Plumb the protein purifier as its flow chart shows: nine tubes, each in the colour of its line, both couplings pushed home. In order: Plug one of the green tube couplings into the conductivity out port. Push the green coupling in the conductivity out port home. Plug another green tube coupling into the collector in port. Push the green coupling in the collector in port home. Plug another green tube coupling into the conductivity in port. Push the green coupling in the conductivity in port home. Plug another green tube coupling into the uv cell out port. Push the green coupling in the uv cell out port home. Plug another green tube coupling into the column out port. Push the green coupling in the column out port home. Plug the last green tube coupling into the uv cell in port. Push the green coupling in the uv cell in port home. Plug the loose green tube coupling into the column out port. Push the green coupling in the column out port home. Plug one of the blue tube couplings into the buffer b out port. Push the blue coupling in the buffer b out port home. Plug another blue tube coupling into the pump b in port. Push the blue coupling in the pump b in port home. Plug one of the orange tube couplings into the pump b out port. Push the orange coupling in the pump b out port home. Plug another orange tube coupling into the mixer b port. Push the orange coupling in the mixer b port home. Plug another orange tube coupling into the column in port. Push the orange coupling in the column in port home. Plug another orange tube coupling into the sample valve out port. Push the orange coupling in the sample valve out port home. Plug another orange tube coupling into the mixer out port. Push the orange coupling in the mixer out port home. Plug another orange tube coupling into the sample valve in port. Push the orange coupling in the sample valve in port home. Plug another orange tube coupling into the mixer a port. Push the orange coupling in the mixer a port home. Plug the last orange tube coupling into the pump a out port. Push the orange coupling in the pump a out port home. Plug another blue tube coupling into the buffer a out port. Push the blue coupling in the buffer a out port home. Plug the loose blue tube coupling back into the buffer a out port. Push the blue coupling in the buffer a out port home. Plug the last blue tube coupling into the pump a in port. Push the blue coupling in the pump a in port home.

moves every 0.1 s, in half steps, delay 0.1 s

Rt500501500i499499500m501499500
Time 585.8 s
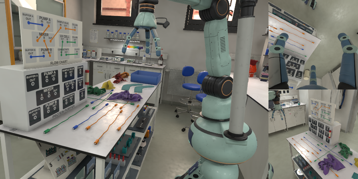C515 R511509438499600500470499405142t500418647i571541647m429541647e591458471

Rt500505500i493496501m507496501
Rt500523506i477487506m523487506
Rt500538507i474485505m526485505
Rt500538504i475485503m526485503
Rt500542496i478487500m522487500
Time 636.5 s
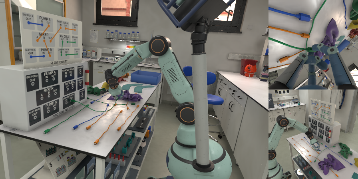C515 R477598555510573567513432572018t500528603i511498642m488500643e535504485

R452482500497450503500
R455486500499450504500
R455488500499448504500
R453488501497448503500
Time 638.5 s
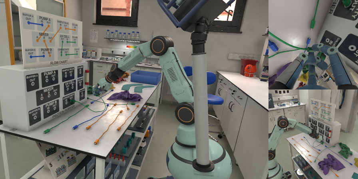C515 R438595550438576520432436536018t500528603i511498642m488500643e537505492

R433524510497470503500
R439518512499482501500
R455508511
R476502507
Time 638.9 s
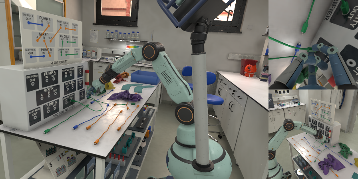C515 R425599552436576509428436527018t500528603i511498642m488500643e528513499

hold
R500498500501500501500
hold
hold
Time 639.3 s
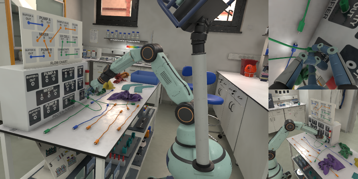C515 R424599552435576509428435526018t500528603i511498642m488500643e527514500

R521498493500504500500
R544496488500510500500
R564496479503524500500
R571502478504538499500
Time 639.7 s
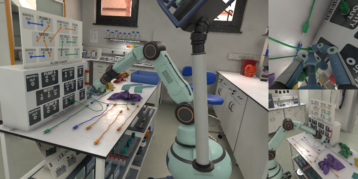C515 R433598550436575516431435533018t500528603i511498642m488500643e533508495

R558504482503538497500
R541504488501530499500
R527506493501522499500
R518504493501516499500
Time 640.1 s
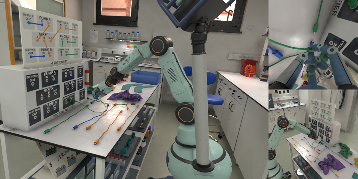C515 R442599547442575531440435547018t500528603i511498642m488500643e538503489

R514504494500512500500
R511502497500512500500
R511502497501510499500
R511500497501510499500
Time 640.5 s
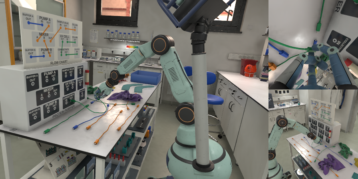C515 R445600547445575536444435551018t500528603i511498642m488500643e539502487

R510502499500510500500
R511502497500512500500
R513504496500512500500
R516502496501514499500
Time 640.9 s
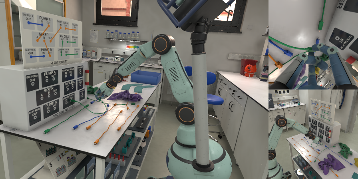C515 R448600546448575541448435555018t500528603i511498642m488500643e540501486

R518502496501520499500
R525504494501526499500
R535506493503538497500
R547506493503548497500
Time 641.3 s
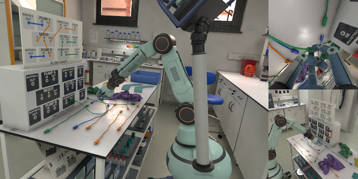C515 R453601545456575549457434562018t500528603i511498642m488500643e541501484

R551508495504554499500
R554508497506558497500
R557506500504560496500
R559506506501560496500
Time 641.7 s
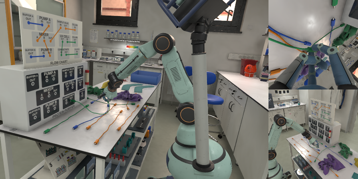C515 R464602545480574564483433572018t500528603i511498642m488500643e540501482

R562506514501560496500
R564508522503560494500
R559522526500556494500
R551536529500548494500
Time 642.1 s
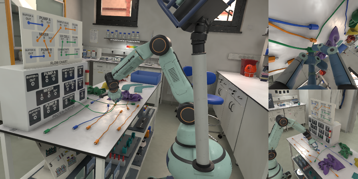C515 R478604548510573567513432572018t500528603i511498642m488500643e536503483

R532546521500532497500
R516546510501516499500
R507530501
hold
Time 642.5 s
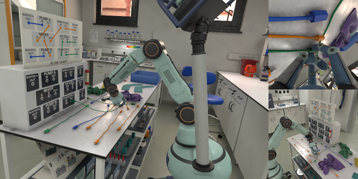C515 R485612552525573564527431568018t500528603i511499642m488501643e528509487

hold
R500506500t500500499i510506499m490506498
hold
Ri511505498m489505498
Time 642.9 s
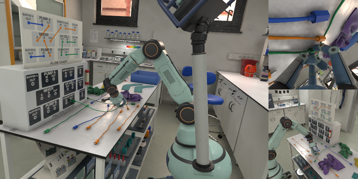C515 R485613552525573564526431568025t500528602i516502641m483504641e528509487

Ri513508501m487508501
Rt500500501i507508504m494507504
Ri502507506m499505505
Ri498504504m503502503
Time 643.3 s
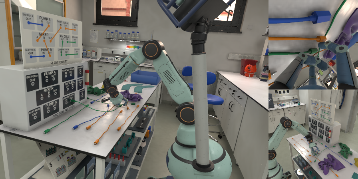C515 R485613552525573564526431568041t500528602i526510643m473512643e528509487

Rm503501502
Rm502500501
Ri499500501
hold
Rm501500500
R500498500i499500500
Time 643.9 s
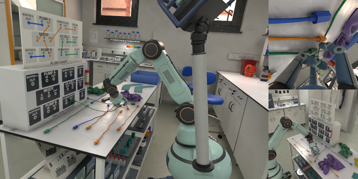C515 R485613552525573564526431568039t500528603i524513647m476513646e528509487

R500486500
R500472500
R500464500
R500464500
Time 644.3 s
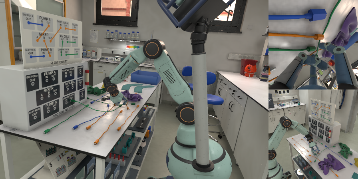C515 R485610552525573564526431568038t500528603i523513647m477513646e529508487

R500476500
R500492500
hold
hold
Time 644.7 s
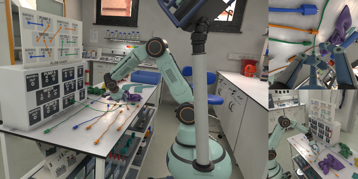C515 R485605552525573564526431568038t500528603i523513647m477513646e532506486

Ri495497500m505497501
hold
Ri496498500m504498500
hold
hold
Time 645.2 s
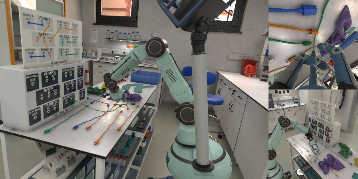C515 R485605552525573564526431568031t500528603i519510647m481511647e532506486

hold
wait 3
R497510494499498501500
R496520487499496501500
R496528487500496500500
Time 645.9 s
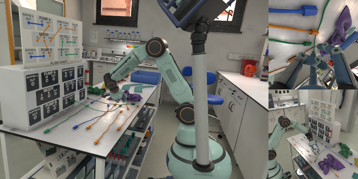C515 R485606552524573564526432568031t500528603i518510647m482511647e532506486

R497534489500496500500
R499532493
R500522497499498501500
hold
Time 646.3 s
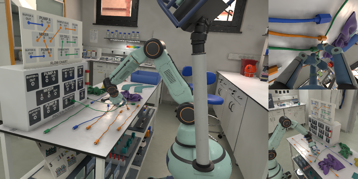C515 R484612549523573564525432569031t500528603i518510647m482511647e529508486

R500504500
hold
hold
Ri492494500m508495500
Ri484490495m516490495
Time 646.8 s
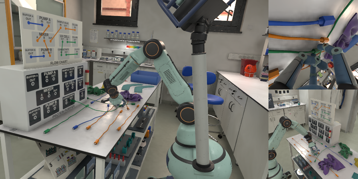C515 R484614549522574564525432569031t500528603i518511647m482511647e529508486

hold
R500504500499500499500i491492496m508492496
Ri493493496m506493497
Ri494493497m505494497
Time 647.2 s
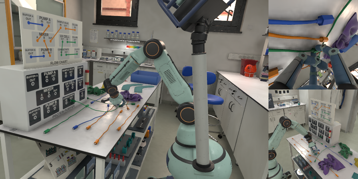C515 R484613549522573564524432569023t500528603i513508647m487508647e529508486

Ri495493497
hold
hold
R500504500
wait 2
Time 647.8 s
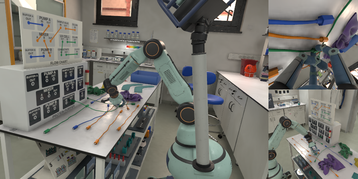C515 R484613549522573564524432569023t500528603i513508647m487507647e529508486

R499504499i492496498m509495497
Ri481489488m520489487
hold
hold
Ri483492489m518493489
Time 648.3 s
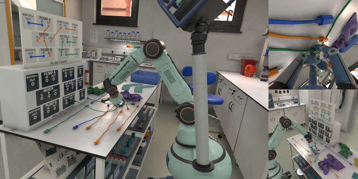C515 R484613549522573564524432569020t500528603i512506647m488505646e529508486

hold
hold
hold
hold
R499480499500496500500
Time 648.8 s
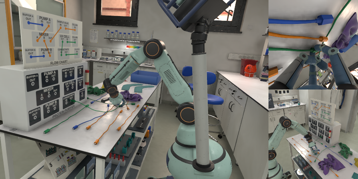C515 R484613549522573564524432569020t500528603i512505646m489504645e529508486

R496452499499490501500
R484436501500476503500
R470436504500460503500
R458452505499452504500
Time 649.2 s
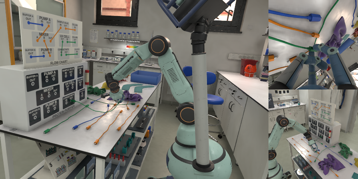C515 R481603549513574566515432572018t500528603i512501645m489500644e535504484

R452468505499450504500
R452478505497450503500
R452484505497450503500
R452484505497450506500
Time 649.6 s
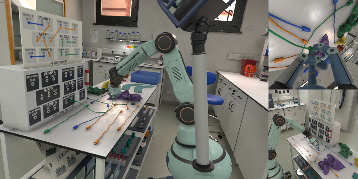C515 R470596551487575565489433574018t500528603i512501645m490500644e543499481

R455488505497452506500
R458490505497452503500
R460492503497454503500
R466492503497462503500
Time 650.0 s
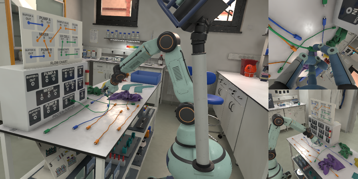C515 R460594551463575555465434567018t500528603i512501645m490500644e546498482

R473492504497470503500
R477496503499476501500
R480496503499480501500
R483498503499482501500
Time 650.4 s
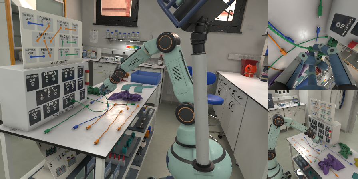C515 R453592552451575543451435558018t500528603i512501645m490500644e545499484

R484498501499484501500
R484500498500484500500
R484498498500484500500
R483498500499482501500
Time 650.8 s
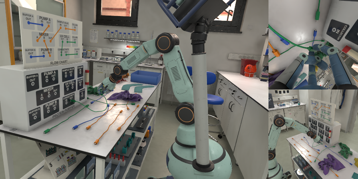C515 R450592551446575538446435553018t500528603i512501645m490500644e544499485

R480500500499480501500
R475502497497476500500
R466504494497472500500
R456512493497464500500
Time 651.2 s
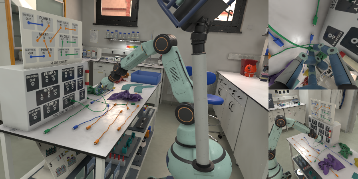C515 R445592551441576528438435545018t500528603i512500645m490500644e542501488

R448522493497460500500
R438528502497462503500
R433526512497470503500
R441518514499482501500
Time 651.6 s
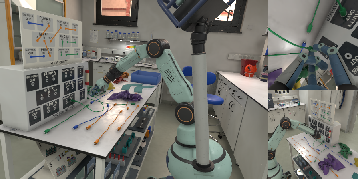C515 R433596550435576510429436528017t500528603i512500645m490500644e535507495

R456508512
R476502507
hold
hold
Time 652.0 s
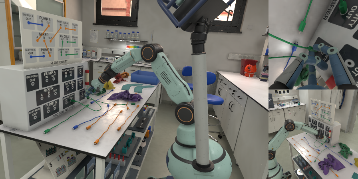C515 R425598552435576506427436524018t500528603i512500645m490500644e528514500

hold
R499498499499500493500
R497496500499500487500
R496496501497500486500
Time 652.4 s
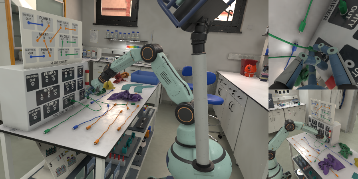C515 R425598552438579506425439525018t500528603i512500645m490500644e527515500

R496498501497500486500
R499500501499500490500
R499500501
R484498504
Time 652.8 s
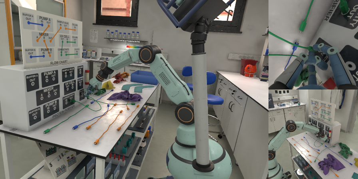C515 R425598552444583505421445525018t500528603i512500645m490500644e525516501

R470498510
R469500508
R476496507
R483494506
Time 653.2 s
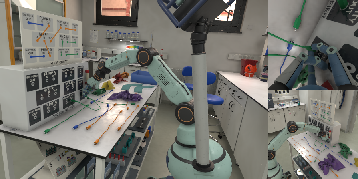C515 R420597554445583504420446525019t500528603i511495643m490496643e522520503

R486496506
R491498503
R494498500
R501498499
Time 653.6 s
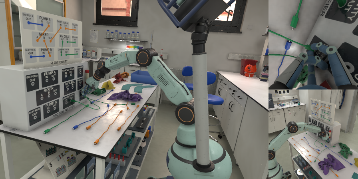C515 R419597554444583505421445526018t500528603i511494642m490496642e521521503

R509498497
R509498497
hold
hold
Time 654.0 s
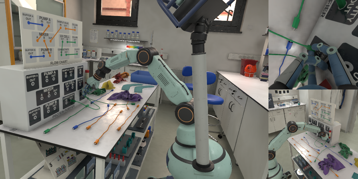C515 R420597554444583505421445525017t500528603i511497643m490499643e522519503

hold
R516502496
R528504492
R528502492
R518500496
